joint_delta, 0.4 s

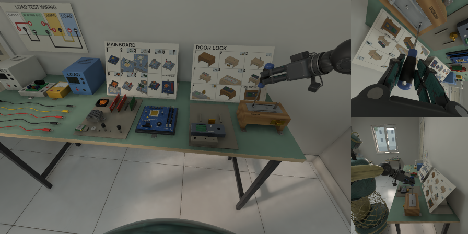R joints 149 64 40 122 94 34 -159, 731 -261 1052, 66 43 -62, -56 82 -3, 32. Torso joints 489. Camera 131 13 1343, 73 12 -68, 16 -99 0

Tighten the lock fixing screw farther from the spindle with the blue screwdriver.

R496499499498503499497468
